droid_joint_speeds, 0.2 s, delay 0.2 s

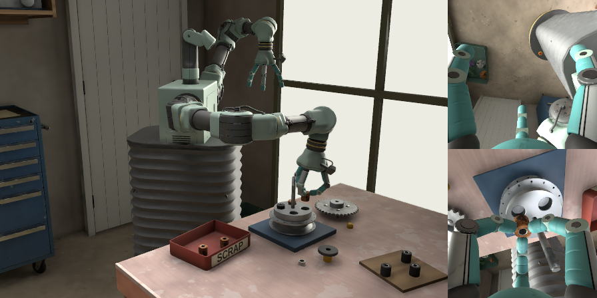R joints 97 55 -97 95 -121 118 -5, 472 -350 132, -16 -2 -99, -98 -9 16, 20, tips 0 -18 132, 16 9 132, -15 8 131. L joints -8 136 45 121 -71 107 -72, 290 248 398, 0 0 -100, 0 -100 0, 142, tips 0 82 147, 71 -41 147, -71 -41 147. Torso joints 315. Base. Camera 442 -1701 636, -16 95 -26, 99 17 0

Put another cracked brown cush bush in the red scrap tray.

[0.57, 0.04, -0.13, 0.00, 0.03, 0.50, -0.32, 0.97, 0.000, -0.012, 0.011, 0.016, 0.004, 0.029, -0.015, 0.010, 0.022, 0.00, 0.00, 0.00, 0.00, 0.00, 0.00, 0.00, 0.00, 0.000, 0.000, 0.000, 0.000, 0.000, 0.000, 0.000, 0.000, 0.000, 0.000, 0.000, 0.000, 0.00]
